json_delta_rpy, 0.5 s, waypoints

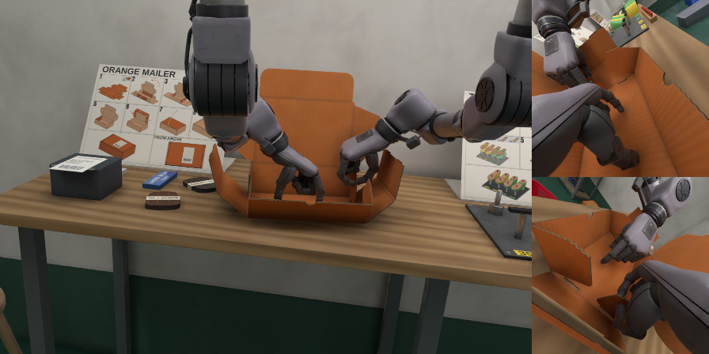R 422 -83 50, 21 0 -98, 1 100 0, 0, tips 15 36 108, 21 50 110, 5 45 63, -12 42 56, -28 40 51. L 360 49 16, 0 -1 -100, -19 98 -1, 48, tips 16 -2 124, 24 -86 125, 5 -44 73, -11 -41 65, -27 -38 58. Base. Camera -601 171 371, 96 -4 -29, -3 -100 6

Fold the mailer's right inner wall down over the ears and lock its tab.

{"right": {"position": {"x": -13.6, "y": 0.5, "z": -19.7}, "rotation": {"roll": -0.1, "pitch": 0.4, "yaw": 0.4}, "thumb": {"thumb_x": 2.6, "thumb_y": 15.4, "thumb_z": -7.7}, "index": {"index_x": -1.0, "index_y": -14.1, "index_z": -10.5}, "middle": {"middle_x": 0.0, "middle_y": 0.1, "middle_z": 0.0}, "ring": {"ring_x": 0.2, "ring_y": -0.4, "ring_z": 0.3}, "little": {"little_x": 0.2, "little_y": 0.1, "little_z": -0.1}}, "left": {"position": {"x": -2.8, "y": 1.7, "z": -10.9}, "rotation": {"roll": 0.2, "pitch": -0.3, "yaw": 0.1}, "thumb": {"thumb_x": -0.7, "thumb_y": -2.1, "thumb_z": 0.4}, "index": {"index_x": 0.6, "index_y": -2.7, "index_z": 0.3}, "middle": {"middle_x": 0.0, "middle_y": 0.0, "middle_z": -0.7}, "ring": {"ring_x": 0.0, "ring_y": 0.0, "ring_z": -0.3}, "little": {"little_x": 0.0, "little_y": 0.1, "little_z": -0.2}}, "base": {"forward": 0.0, "left": 0.1, "turn_left": 0.0}}
